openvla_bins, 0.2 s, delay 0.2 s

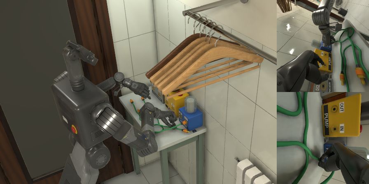R 220 213 2043, 60 80 8, 59 -50 63, 0, tips 15 36 125, 16 54 126, 6 44 65, -9 40 58, -21 40 52. L 57 36 2177, 66 53 53, -58 -8 81, 18, tips 15 -23 124, 15 -70 125, 6 -44 75, -10 -40 66, -22 -39 60. Base. Camera 2163, -10 -82 -56

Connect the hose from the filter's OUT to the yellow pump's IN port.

114 124 135 125 102 109 0 128 128 128 128 128 128 128 128 128 128 128 128 128 129 127 128 128 128 128 128 128 50 128 128 128 128 128 128 128 128 128 128 128 128 128 128 128 128 128 128
